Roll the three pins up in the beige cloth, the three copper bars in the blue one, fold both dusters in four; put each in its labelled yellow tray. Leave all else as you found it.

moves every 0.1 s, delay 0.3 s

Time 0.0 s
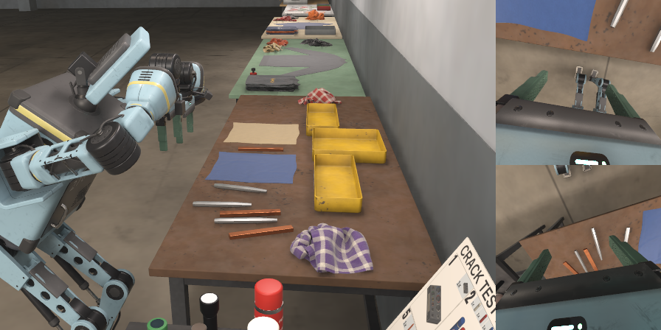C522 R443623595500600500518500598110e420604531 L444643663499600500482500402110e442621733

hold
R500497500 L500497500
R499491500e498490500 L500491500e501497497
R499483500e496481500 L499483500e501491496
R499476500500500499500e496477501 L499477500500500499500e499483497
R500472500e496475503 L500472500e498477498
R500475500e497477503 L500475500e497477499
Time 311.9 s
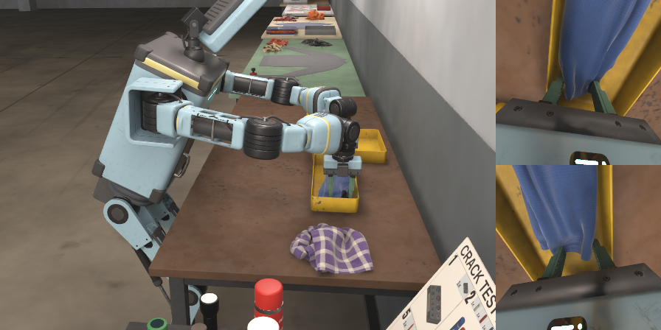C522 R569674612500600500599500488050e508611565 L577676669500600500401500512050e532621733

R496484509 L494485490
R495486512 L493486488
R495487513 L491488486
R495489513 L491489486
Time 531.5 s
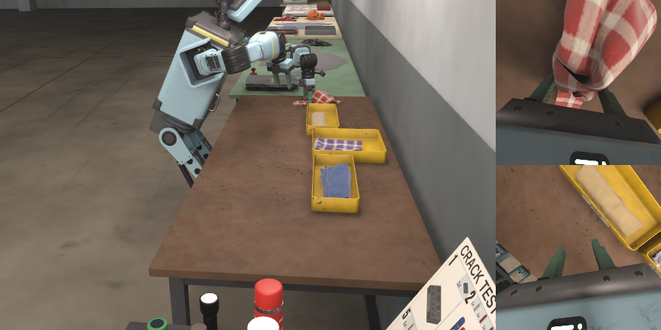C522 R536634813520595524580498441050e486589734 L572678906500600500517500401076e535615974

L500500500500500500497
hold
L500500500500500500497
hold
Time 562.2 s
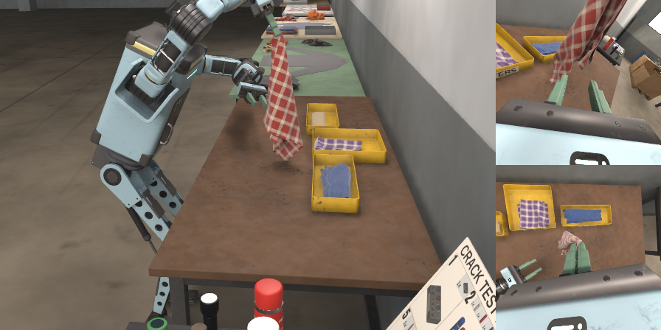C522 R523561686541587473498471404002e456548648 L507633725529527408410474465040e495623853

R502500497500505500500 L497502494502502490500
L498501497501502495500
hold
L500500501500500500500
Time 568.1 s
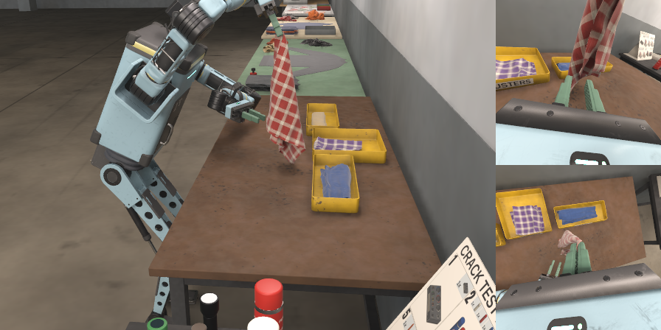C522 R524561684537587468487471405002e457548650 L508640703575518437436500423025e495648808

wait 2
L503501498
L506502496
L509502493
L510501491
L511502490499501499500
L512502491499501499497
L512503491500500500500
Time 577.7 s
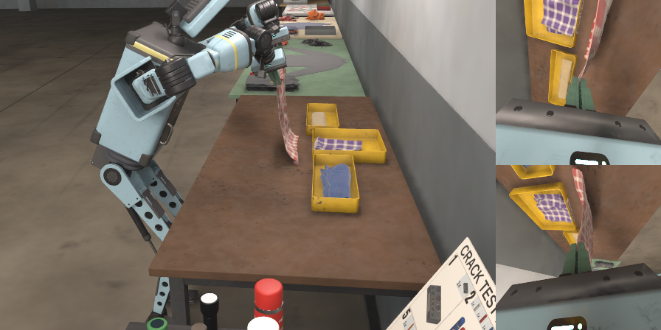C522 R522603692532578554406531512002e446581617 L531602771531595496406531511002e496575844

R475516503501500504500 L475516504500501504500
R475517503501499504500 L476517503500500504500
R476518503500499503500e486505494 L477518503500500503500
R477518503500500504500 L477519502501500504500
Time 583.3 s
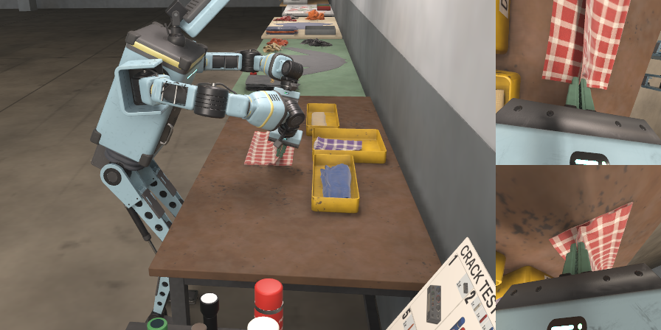C522 R526671694484586548404475511002e470603630 L529662772476592471403478511002e498613852

R504506500499500501500 L498498498496499499500
hold
hold
hold
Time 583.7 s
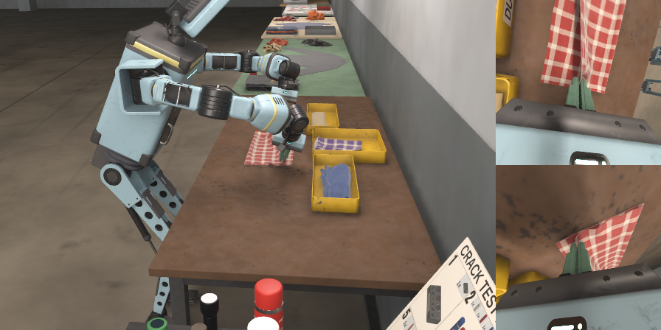C522 R529675693482587547404474512002e473605633 L528661771479590463402482512002e496614855

hold
R500500500500500500514
R500500500500500500513
hold
hold
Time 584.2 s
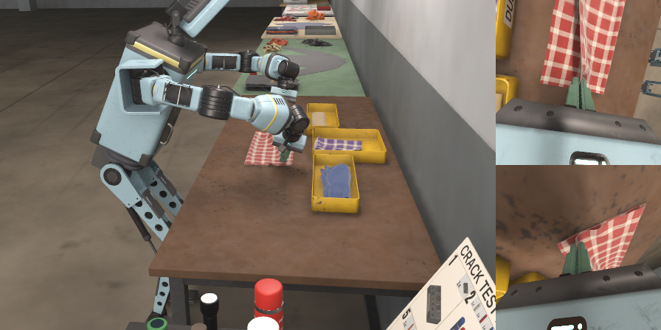C522 R529675693482587546404474512002e473605634 L528661770479590462402482511002e495615856

hold
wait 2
R508499499499499500503
R516497498498498500506
R519492501496495497500e513492516
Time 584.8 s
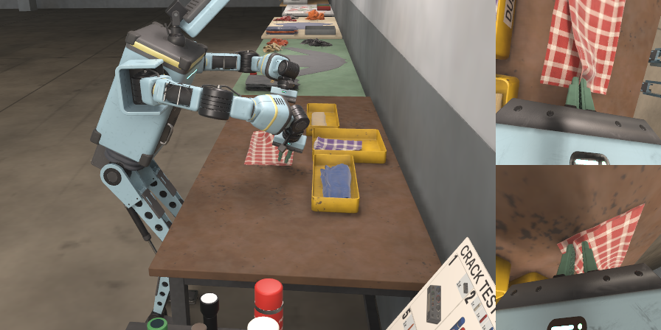C522 R529675693482587546404474512015e473605634 L528661770479590462402482511002e496615856

R517488505495491493504
R514485509493488491500 L500500500
R511486512493486491503
R508489513494485492500
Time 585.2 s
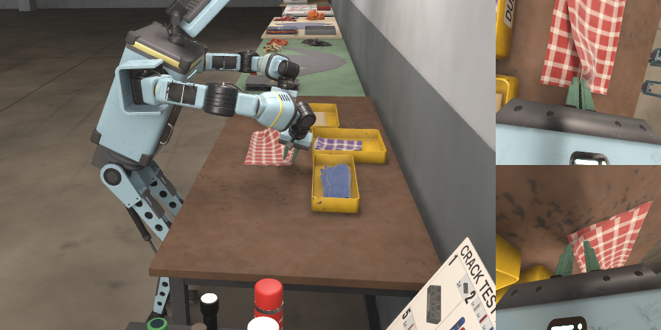C522 R535673694482589542403477507025e477604638 L528661770479590462402482511002e496615856

R505493512496483493504
R504496511497483494500
R503497512497483495504
R503497513497482495500
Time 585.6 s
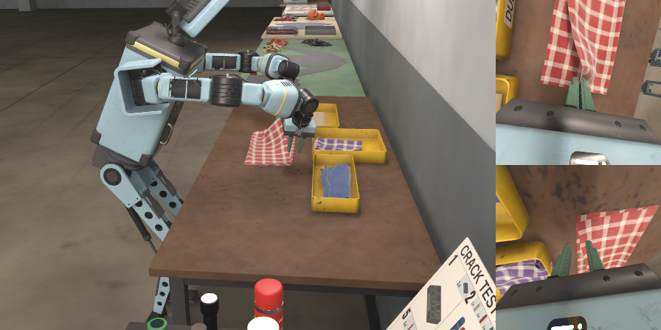C522 R539667699486594530401490488032e481599645 L528661770479590462402482511002e496615856

R503497514497483494503
R503498514496483494500
R503499515496483495504
R503499515497483495500
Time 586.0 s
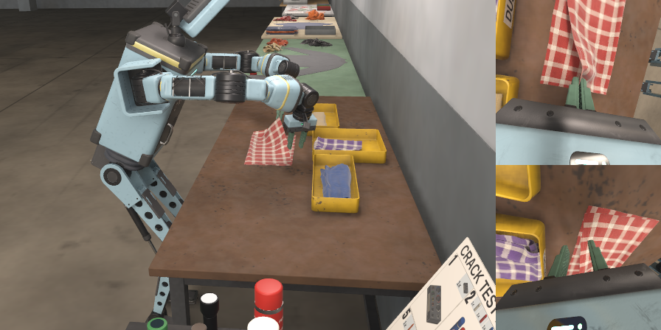C522 R540666704487597523407496462039e484598650 L528661770479590462402482511002e496615856

R502500515497483495503
R501501515497482495500
R501502515497482495500
R501503516498482496500
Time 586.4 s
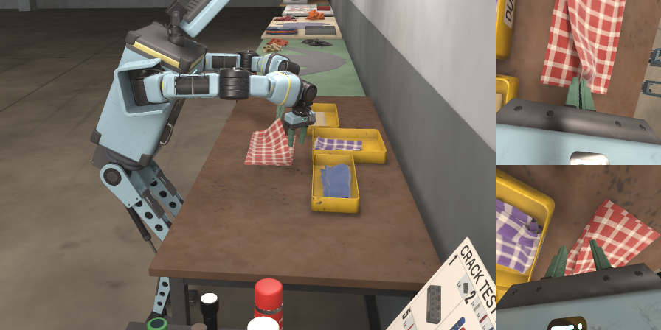C522 R542665710490598515420501440046e487596656 L528661770479590462402482511002e496615856

R501504517498482497504
R500505517498482497500
R499505517498482497500
R499506516498482497500
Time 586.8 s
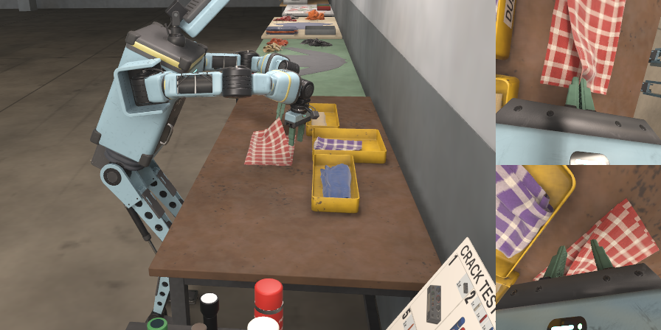C522 R542667717493599508439503421050e489596662 L528661770479590462402482511002e496615856

R499507516498482497504e504499515
R499508516498482497500
R499507517497483497500
R500505513498486498500
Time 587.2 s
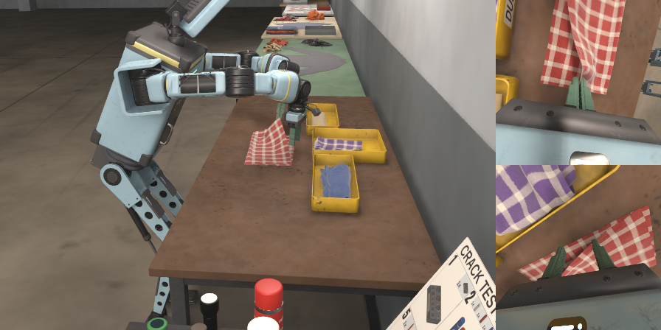C522 R542669724496600504463502407054e491597668 L528661770479590462402482511002e496615856

R500504509499490498500
R500502505500495499500
hold
R500500500500500500500
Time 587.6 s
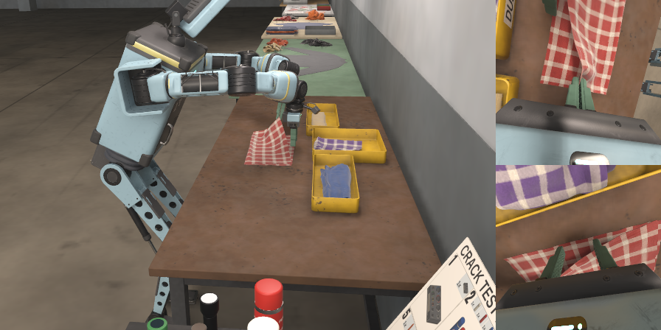C522 R541671730499600500484500401054e492598675 L528661770479590462402482511002e496615856

hold
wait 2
R499510501
R498520501
R498516501500501500500
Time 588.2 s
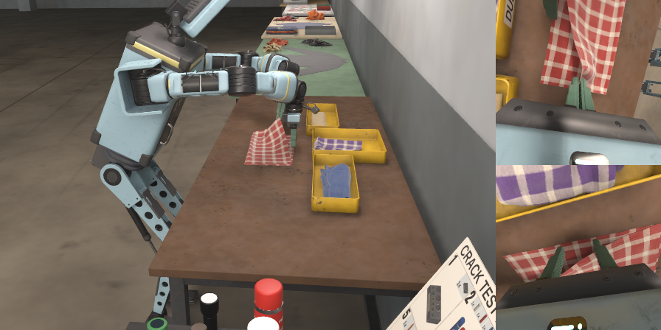C522 R541672731500600500489500401054e492598675 L528661770479590462402482511002e496615856

hold
hold
R500500500
hold
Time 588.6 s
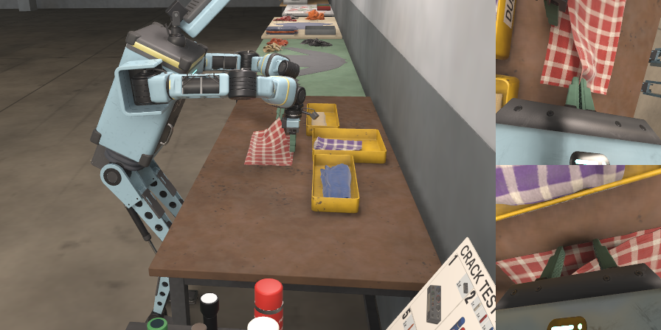C522 R541678732500600500488500401054e493601676 L528661770479590462402482511002e496615856

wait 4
R501501499
R501503499
R500504500
R499504501
R499505500
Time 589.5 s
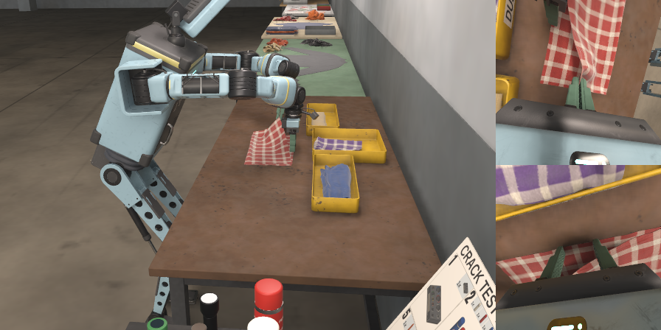C522 R541678732500600500488500401054e493601676 L528661770479590462402482511002e496615856

hold
hold
hold
hold
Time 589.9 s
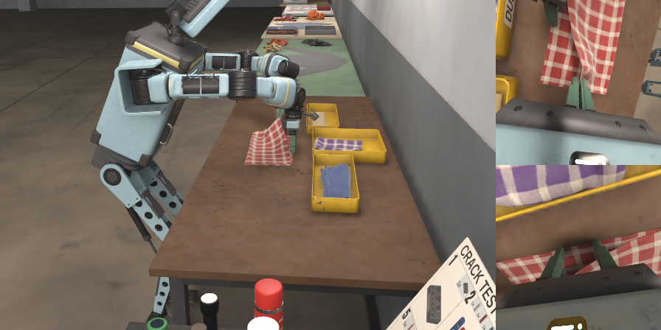C522 R541678731501600500488500401054e493602676 L528661770479590462402482511002e496615856

R500504500
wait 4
R499504500500500500496
hold
hold
R500504500
R500504500500500500496
hold
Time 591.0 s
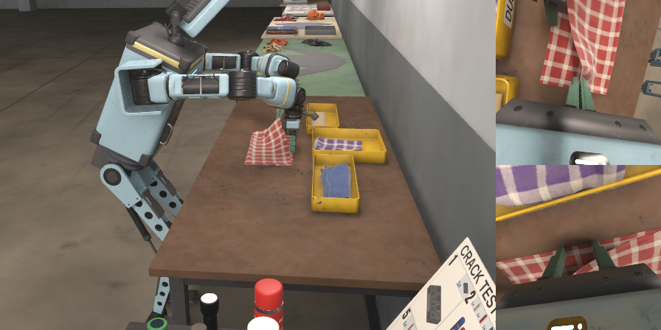C522 R541678732500600500488500401050e493602676 L528661770479590462402482511002e496615856

hold
hold
R500504500500500500496
hold
hold
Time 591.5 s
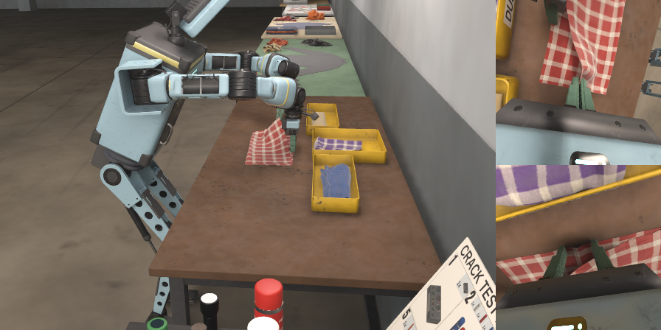C522 R541678732501600500488500401047e493602676 L528661770479590462402482511002e496615856

hold
R499504500500500501496
hold
hold
hold
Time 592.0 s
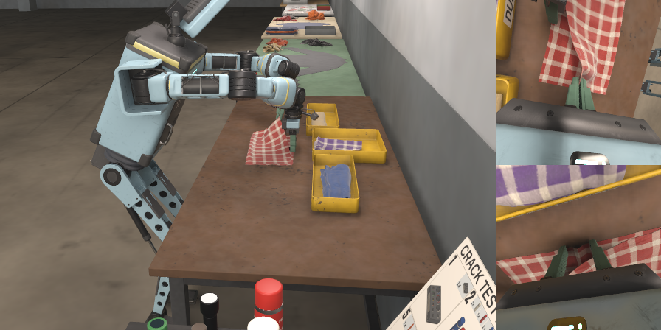C522 R541678732501600500488500401043e493602676 L528661770479590462402482511002e496615856

R500504500500499500496
hold
R499504500500500500500
hold
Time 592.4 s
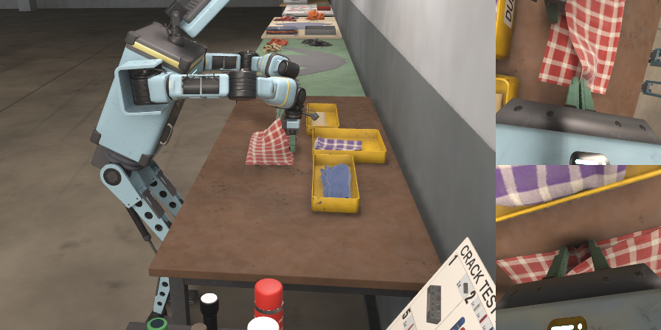C522 R541678732500600500488500401036e493602676 L528661770479590462402482511002e496615856

R499504500500500500496
hold
hold
hold
R500504499500500500496
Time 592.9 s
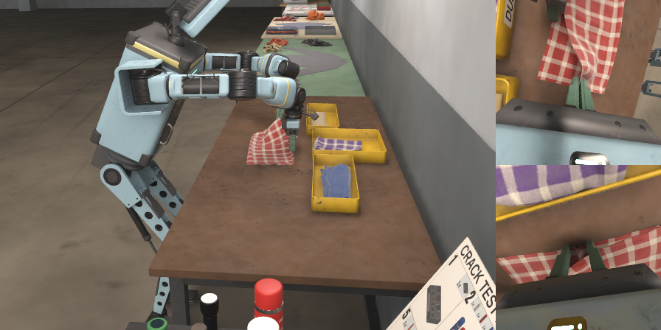C522 R541678732500600500488500401032e493602676 L528661770479590462402482511002e496615856

hold
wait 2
R500504500500500501497
R500504500500500501497
hold
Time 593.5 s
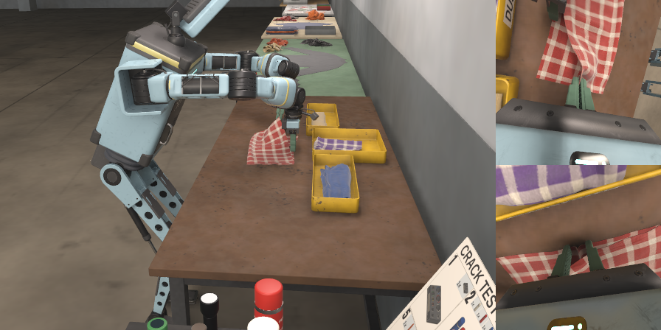C522 R541678732501600500488500401028e493602676 L528661770479590462402482511002e496615856

hold
R499504500500500500495
hold
hold
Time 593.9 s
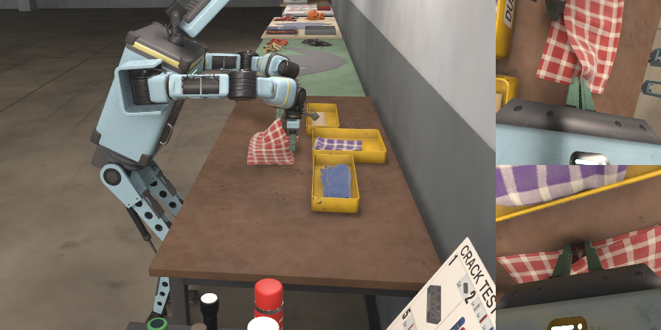C522 R541678732500600500488500401026e493602676 L528661770479590462402482511002e496615856

hold
R500504500500500500497
hold
hold
hold
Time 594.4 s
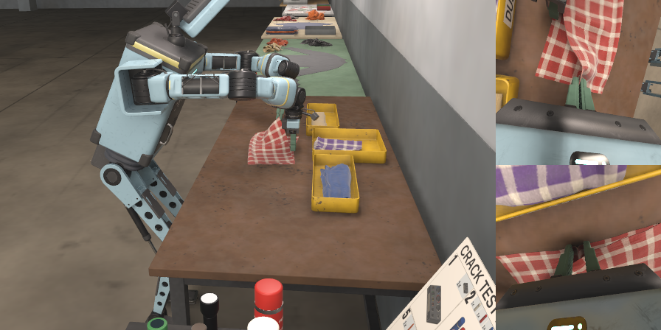C522 R541678732500600500488500401019e493602676 L528661770479590462402482511002e496615856

R499504500500500500495
hold
hold
hold
R500504500500500500494
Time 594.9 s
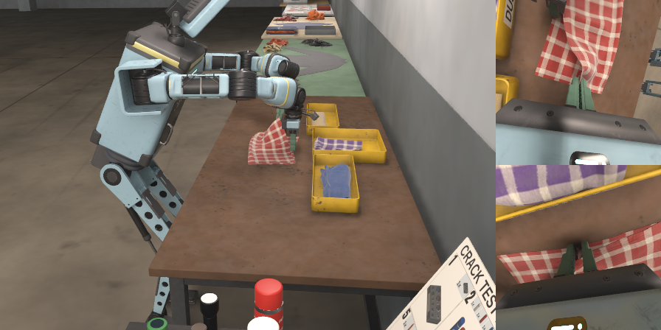C522 R541678732501600500488500401015e493602676 L528661770479590462402482511002e496615856

hold
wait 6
R499504500500500501495
hold
hold
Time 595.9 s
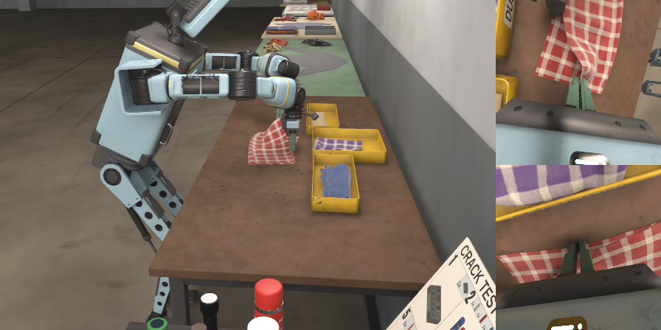C522 R541678732501600500488500401008e493602676 L528661770479590462402482511002e496615856

R500504499
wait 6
L504503499501501500500e502497497
L508506499
L512508498502502501500
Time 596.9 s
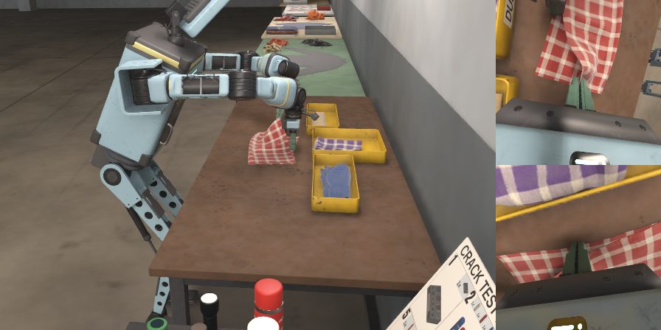C522 R541678732500600500488500401003e493602676 L528661770479590462402482511002e496615856

L515510499503503501500
L516512498504504501500
L517513498504503501500
L516513498504503501500
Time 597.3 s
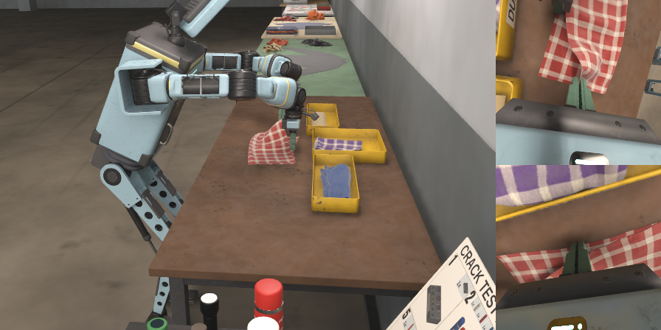C522 R541678732500600500488500401003e493602676 L531663770478590464403481513002e497615853

L515514497504503501500
L514515497504503501500
L513515498504503501500
L510512499503502500500
